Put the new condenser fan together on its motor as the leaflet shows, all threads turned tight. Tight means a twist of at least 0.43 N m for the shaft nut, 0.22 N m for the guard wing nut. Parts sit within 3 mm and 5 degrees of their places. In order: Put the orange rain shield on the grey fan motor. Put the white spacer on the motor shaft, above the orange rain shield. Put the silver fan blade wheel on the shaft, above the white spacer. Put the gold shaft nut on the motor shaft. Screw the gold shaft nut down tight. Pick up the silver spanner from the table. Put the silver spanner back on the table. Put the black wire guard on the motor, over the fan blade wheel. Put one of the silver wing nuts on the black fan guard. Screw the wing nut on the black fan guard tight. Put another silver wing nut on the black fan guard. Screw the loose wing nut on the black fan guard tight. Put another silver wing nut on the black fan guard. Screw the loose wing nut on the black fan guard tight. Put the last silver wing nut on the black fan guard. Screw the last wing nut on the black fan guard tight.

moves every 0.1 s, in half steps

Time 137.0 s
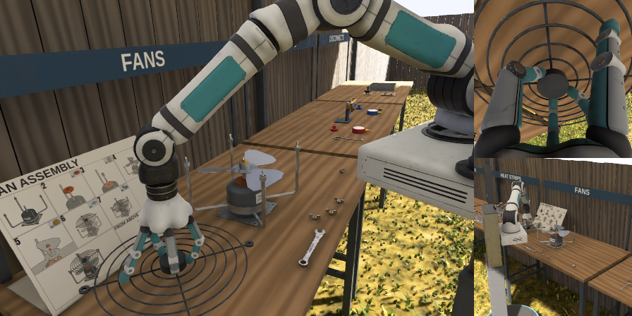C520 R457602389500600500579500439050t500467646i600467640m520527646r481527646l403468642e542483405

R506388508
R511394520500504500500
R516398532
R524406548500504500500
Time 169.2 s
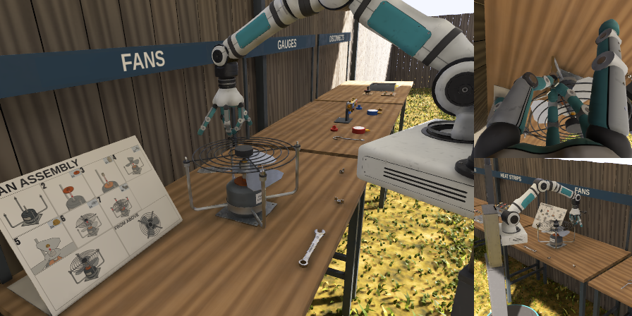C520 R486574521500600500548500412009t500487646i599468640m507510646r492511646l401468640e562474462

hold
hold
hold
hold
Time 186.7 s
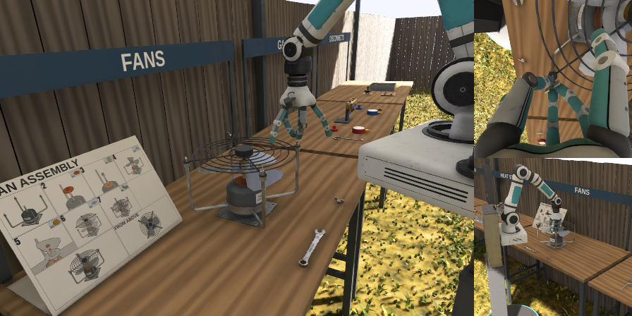C520 R540572490500600500481500598010t500487646i590471645m507510646r492511646l410471645e597444437

Ri505498497l495498497
hold
Ri504499498m499498498r502496498l496499498
hold
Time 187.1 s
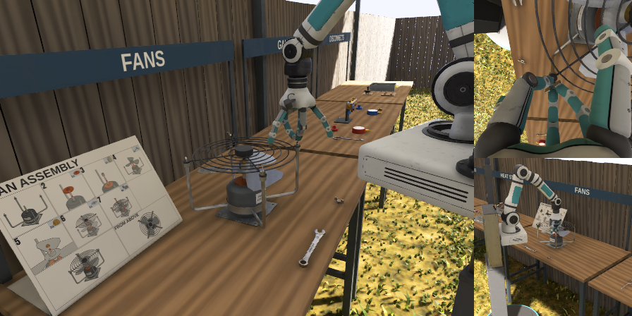C520 R540572490500600500481500598010t500487646i594469642m507511646r492511646l405469642e597444437

hold
R504498501
R506498502
hold
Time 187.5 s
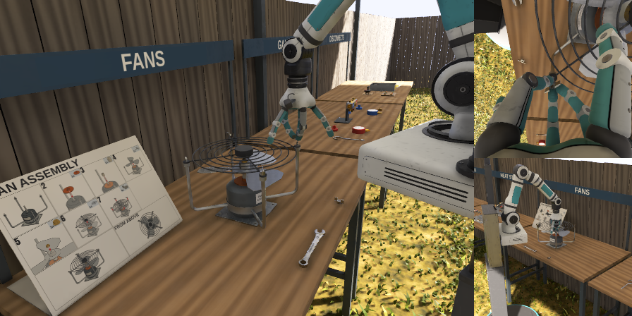C520 R540572490500600500481500598010t500487646i596469642m507511646r492511646l404469641e597444437

hold
hold
R502502501
R502506501
R502508501
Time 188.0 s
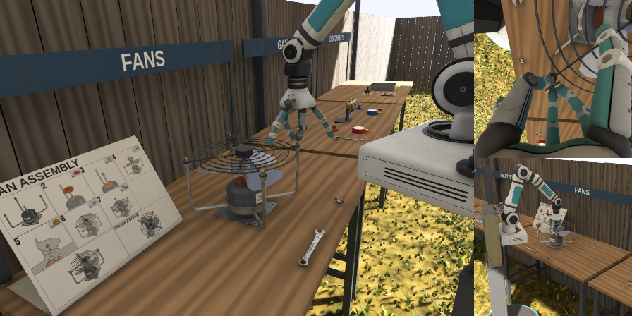C520 R540573490500600500481500598010t500487646i596469642m507511646r492511646l404469641e597444438

R502506499
R504506499
R504506499m499498500l501500501
Rt500504497i499500501r503495497l502500501
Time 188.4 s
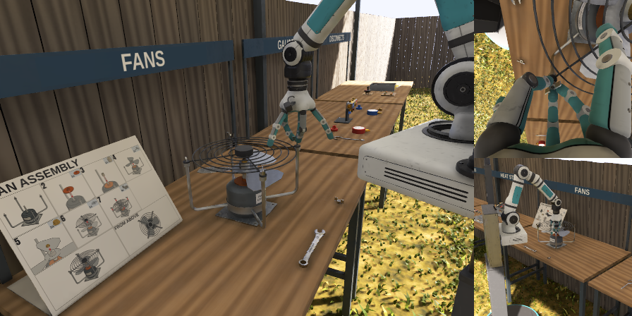C520 R540574490500600500481500598010t500488646i596469642m508511646r492511646l404469641e596444438

Rt500505497i498500501m498497499l503501502
Ri496501502m497496498r503494497
Ri496501502l504501502
Ri496501502
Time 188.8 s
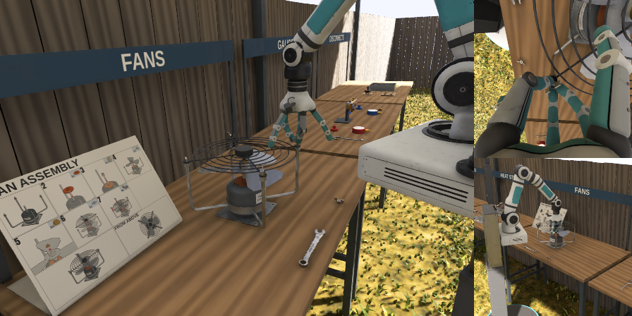C520 R540575490500600500481500598010t500488645i593470643m507511646r492511646l406470643e596444438

R504492499
R504486499l503501501
hold
R502494501
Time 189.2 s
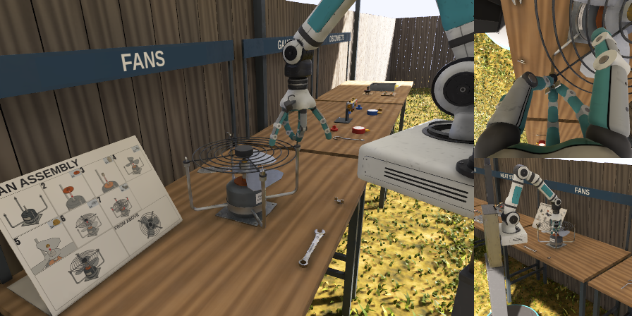C520 R540573490500600500481500598010t500488645i590470645m507511646r492511646l410470645e597444438

hold
hold
R502500499
hold
R505502497
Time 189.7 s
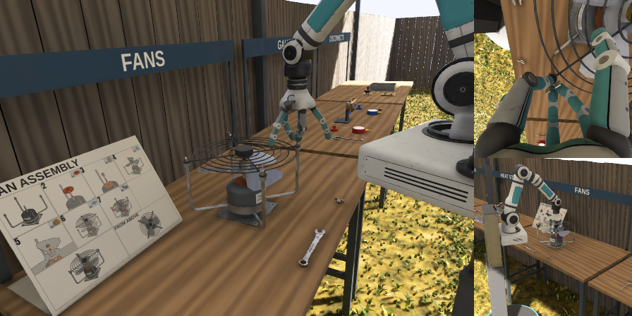C520 R539573490500600500481500598010t500488645i590470645m507511646r492511646l411471645e596444438

R504504499
R502506499
R502506501
hold
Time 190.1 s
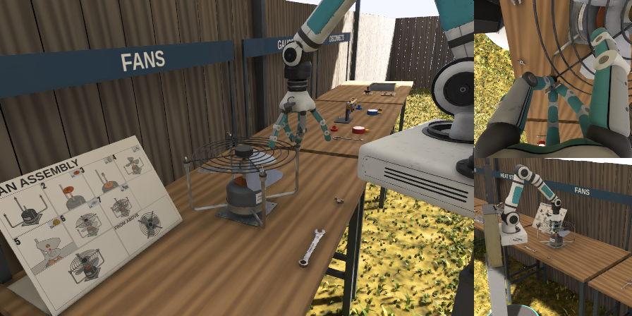C520 R539575490500600500481500598010t500488645i590470645m507511646r492511646l411471645e596444438

hold
R504498499
hold
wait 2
R502500499
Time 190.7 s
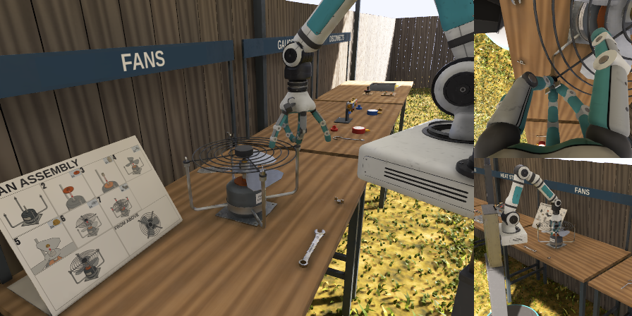C520 R540575490500600500481500598010t500488645i590470645m507511646r492511646l411471645e596444438

R502504499
R504506499
R504504501t500503498m498498498r503496497
Rt500501499m499499499r501498499
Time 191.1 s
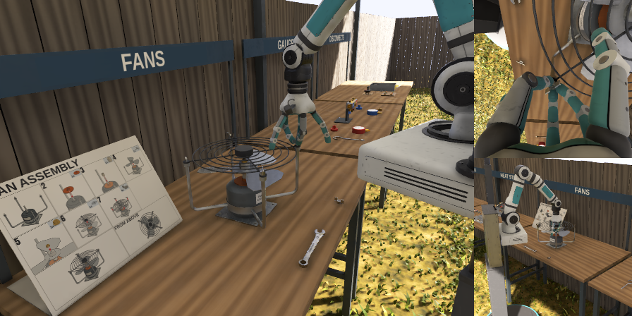C520 R540576490500600500481500598010t500488645i590470645m507510646r492511646l411471645e595445439

Rt500499500m500501500r499500500
Rm501501500r499501500
Rt500499500m501501500r499501500
Rm501501500r499501500
Rt500497500m502503500r498503500
Rt500493500i507498496m505506500r496505500l492498496
Rt500491500i513496492m506508500r495507500l487496492
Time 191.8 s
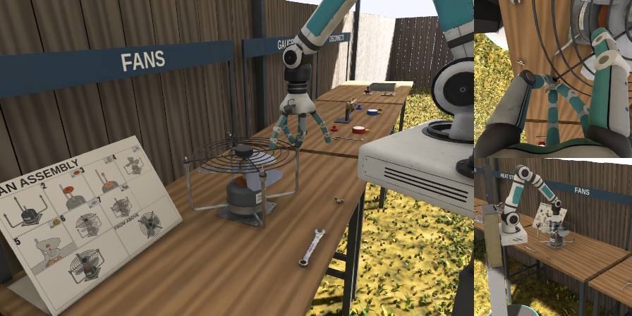C520 R540576490500600500481500598018t500483646i591470644m510514646r490514646l410471644e595445439

Rt500493501i513496492l487496492
Ri513496491m503504501l487496491
Ri510497493l491497494
R506498500i508498494l493498495
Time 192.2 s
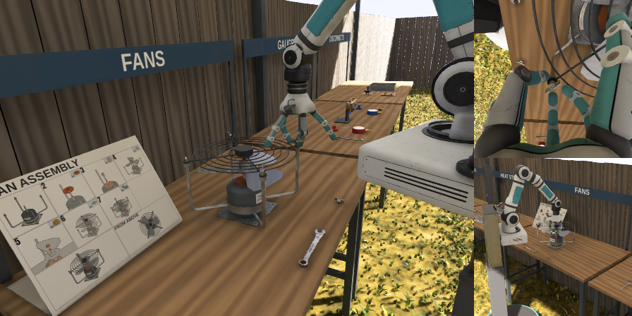C520 R540576490500600500481500598032t500476647i607465634m514520647r486520646l394466635e595445439

R523494509i506498495l494498496
R538492519l495498496
R534492533
R519496541
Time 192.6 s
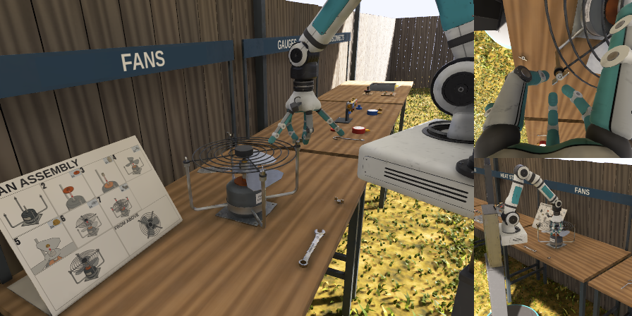C520 R545575494500600500481500598033t500476647i613463629m514520647r486520646l388463630e597444439

R498500543
R483500537
R474498518500498500500
R475498499500496500500
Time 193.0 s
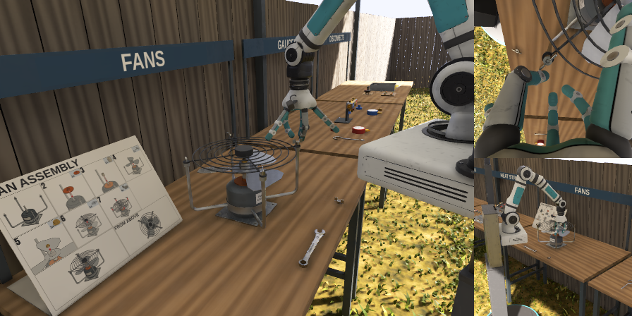C520 R542575501500600500480500598033t500476647i613463629m514520647r486520646l387463629e594446444

R496498484500492500500
R517498478502490501500
R518498466502490501500t500499500
R506500456500488500500t500496501
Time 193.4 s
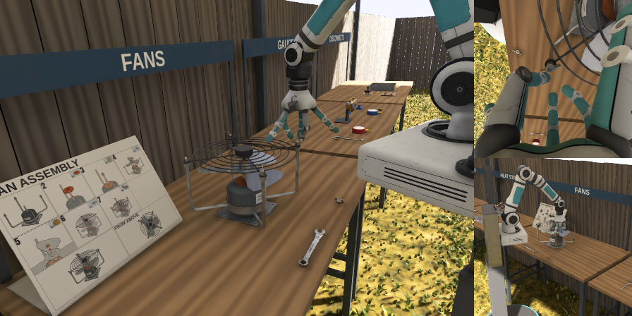C520 R542575497500600501474499597031t500479645i613463629m514520647r486520646l387463629e595445441

R484500460498488499500t500495502
R466500474498488499500t500494502
R458500494500488500500t500495502
R460498516499488502500
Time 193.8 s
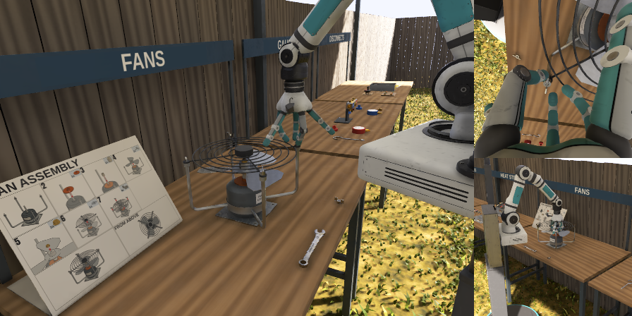C520 R536575491501600500465500594035t500473647i613463629m514520647r486520646l387463629e593446440

R478498533499488502500
R498500543499488502500t500503499
R521498537500488500500t500505499
R535498523502488501500t500506498
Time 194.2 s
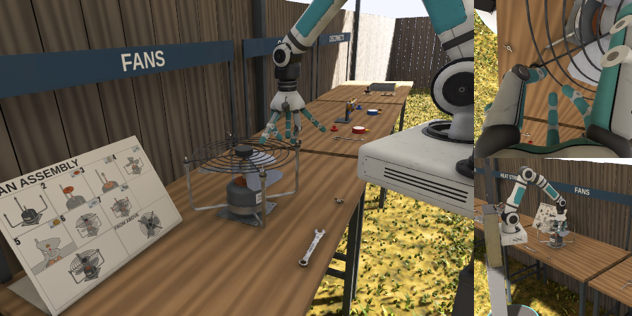C520 R534576498500600499457500590036t500471648i613463629m514520647r486520646l387463629e590448445

R548498501502486501500t500505498
R543498479500486500500t500502499
R528500462500486500500
R507500454500488500500t500497501
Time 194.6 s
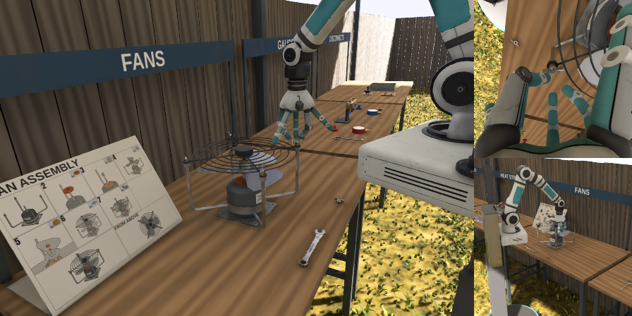C520 R541575496500600500449500586030t500480645i613463629m514520647r486520646l387463629e595445441

R482500460501488498500t500495502
R467500472500488500500t500494502
R458500494500488500500t500495502
R461500514500488500500t500498501
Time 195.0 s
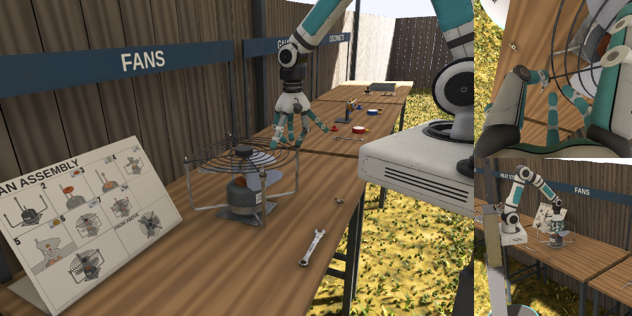C520 R536576490500600500442500582034t500474647i613463629m514520647r486520646l387463629e593446440

R477500531500488500500
R497498541499488502500t500503500
R519498537499488502500t500504499
R537498523500488500500t500506498
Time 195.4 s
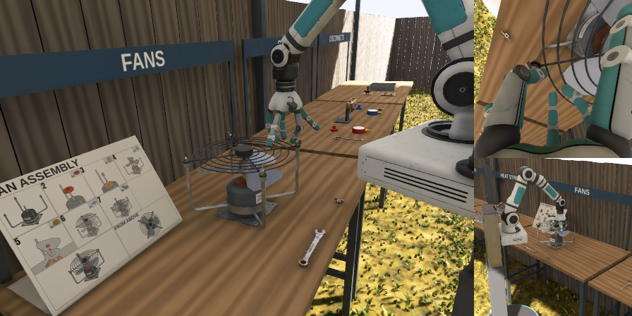C520 R532576497500600500434500576035t500473648i613463629m514520647r486520646l387463629e590448444

R546498501500486500500
R543498479500486500500
R528500462500488500500
R507500454500488500500t500496501
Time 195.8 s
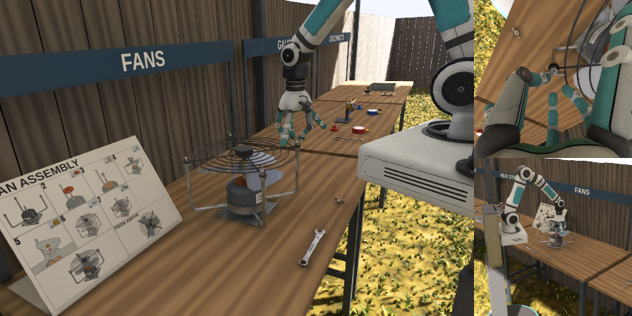C520 R539575495500600500428500569030t500480645i613463629m514520647r486520646l387463629e594445441

R482500460500488500500t500495502
R469500470500488500500t500494502
R463500491500488500500
R466500509500490500500
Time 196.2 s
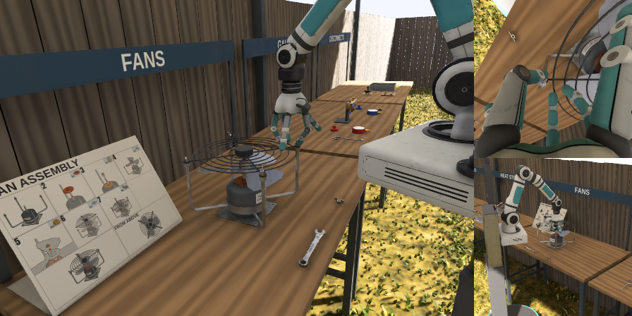C520 R534576490500600500422500562035t500472648i613463629m514520647r486520646l387463629e592446440

R480498519500492500500
R492498521499492502500t500503499
R500498515t500505499
Rt500506498
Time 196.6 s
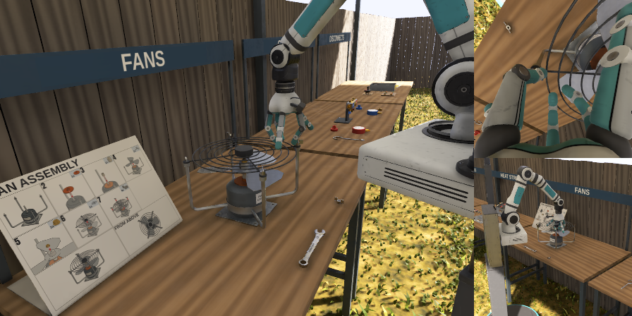C520 R531576493500600500418500558036t500471648i613463629m514520647r486520646l387463629e590447442

Rt500506498
Rt500506498
hold
Rt500505498
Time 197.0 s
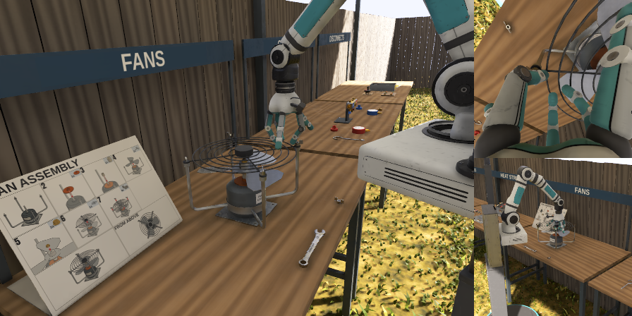C520 R531576493500600500418500558033t500475647i613463629m514520647r486520646l387463629e590447443

hold
hold
R504498509500498500500
R505498520500494500500
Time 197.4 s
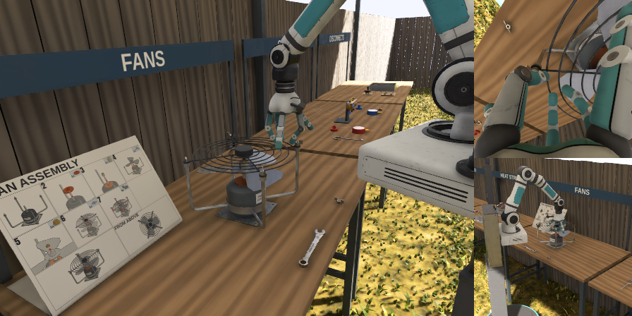C520 R531576494500600500418500558032t500477646i613463629m514520647r486520646l387463629e590447443

R514498525500490500500t500502499
R532498520500488500500
R543498502500488500500t500499500
R542498483502488501500
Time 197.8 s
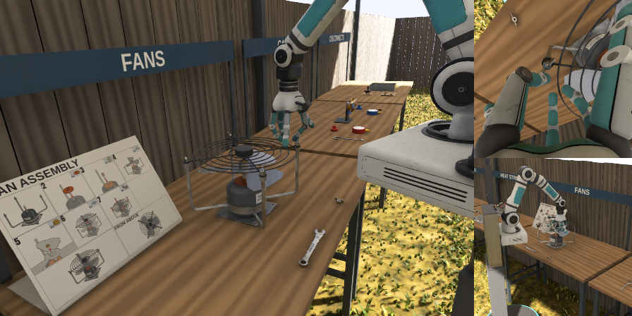C520 R535576497500600499414500551030t500481644i613463629m514520647r486520646l387463629e592447443

R528500467502488501500t500496502
R511500455500488500500t500494503
R489500457498488499500t500493503
R470500466500488500500t500493503
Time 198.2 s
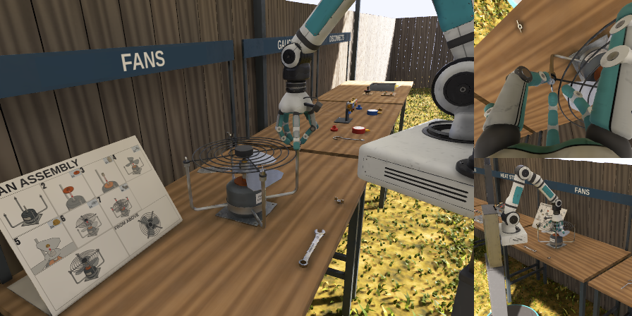C520 R538576490500600500410500543033t500476646i613463629m514520647r486520646l387463629e594445439

R460500486500488500500
R460498507500488500500
R474498526500488500500
R489500537500488500500t500504499
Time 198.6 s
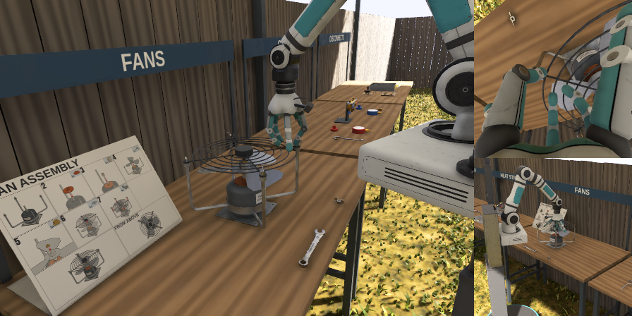C520 R530576490501600500406501535037t500470649i613463629m514520647r486520646l387463629e590447441

R510498536499490502500t500505498
R532498534499488502500t500504498
R539498515500488500500t500502499
R538500496502488501500
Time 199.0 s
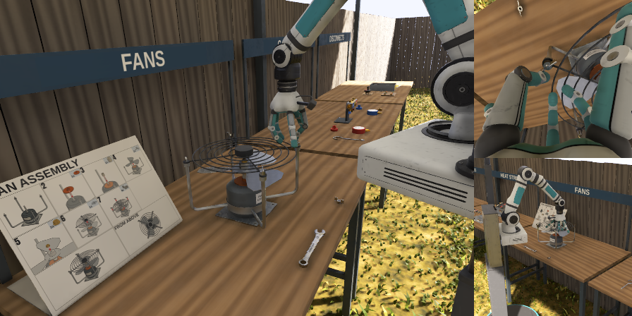C520 R534576496500600499404500527031t500478645i613463629m514520647r486520646l387463629e591447443

R530500484502500501500
R522498481500518500500t500496502
R515500485500550500500t500495502
R511500491500584500500t500494502
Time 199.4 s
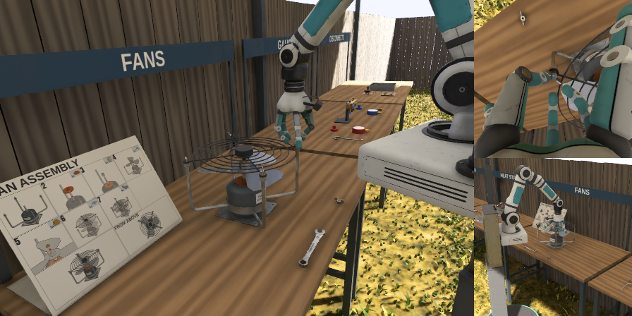C520 R538576493500600500409500541031t500479645i613463629m514520647r486520646l387463629e594446441

R509500492500600500500t500494502
R506498493500600500500
R502498494500592500500
R498498493499584502500
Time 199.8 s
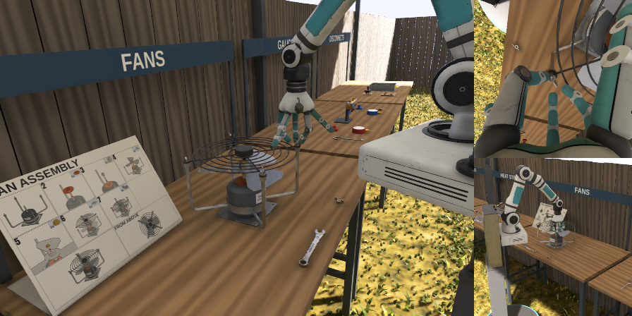C520 R540576493501600500456500590032t500477646i613463629m514520647r486520646l387463629e594445440

R493498494499572502500t500495502
R489498495499560502500
R485498496499544502500
Rt500494503
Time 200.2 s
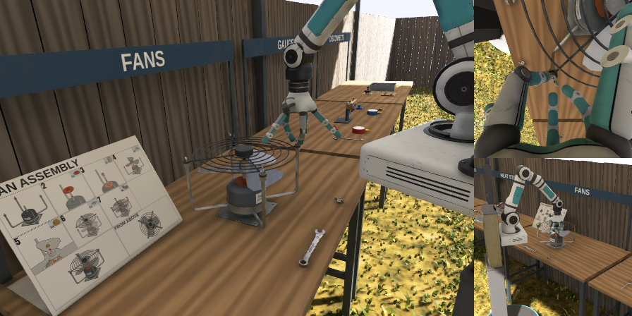C520 R541576493501600499493501600032t500478646i613463629m514520647r486520646l387463629e595445441

R482498499501510502500t500493503
Rt500492503
R480498498t500491503
hold
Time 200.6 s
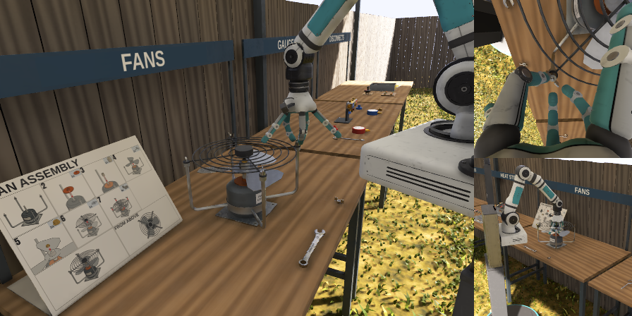C520 R542576493501600499498501600031t500478646i613463629m514520647r486520646l387463629e594445441

R490498499t500490504
R506498500
R515490498t500490503
R512476495t500492502
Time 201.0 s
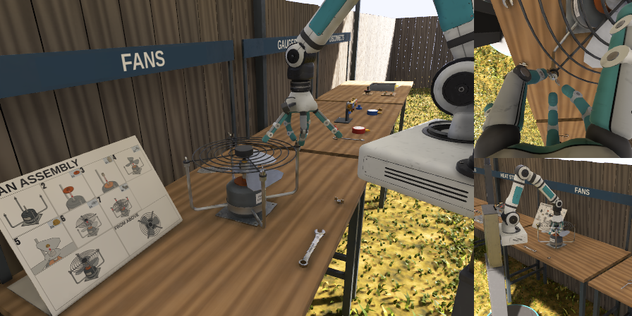C520 R542576493500600500499500600035t500472648i613463629m514520647r486520646l387463629e596444439

R511464497500506500500t500504498
R518460497500514500500t500512496i499500501m498497498r502498499l501501501
R538464490500530500500t500507498i499500500m499499500r501499500l500500499
R564472481500552500500t500503499m499499500l500500499
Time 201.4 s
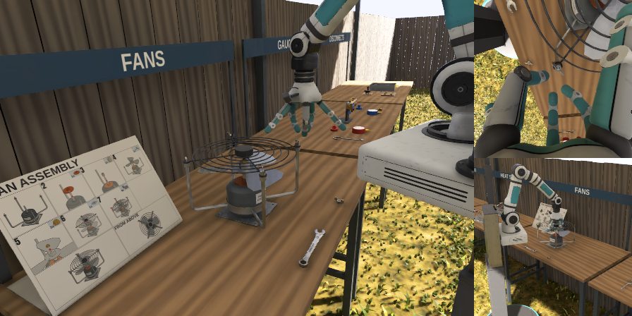C520 R546568492500600500510500599030t500477646i612463630m513519646r486519646l388464630e602442434

R582486476500568500500t500503498i499501501m498497499r502497499l502501502
R589498474500578500500t500501500i503499498m500499500r499500500l499500499
R582520476500576500500t500503499i503499498m498498499r501498499l501500501
R569546478500570500500t500505498i499500501m498497498r502497498l506502505
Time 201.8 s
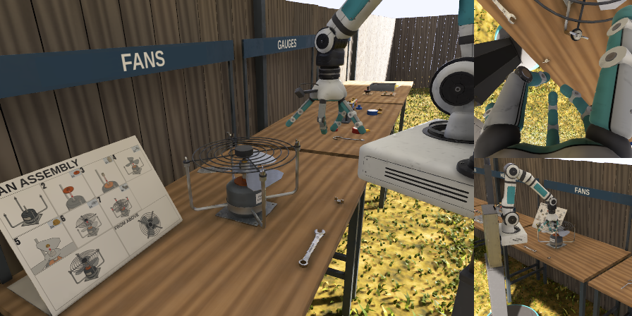C520 R564568486499600500560500580027t500478646i611464631m513517646r487518646l389464630e612440425

R554572484501552498500t500499501i502500498m501501501r500501501l499499499
R540592491501524498500
R527604493i503499497
R516608494500500500500i504499496
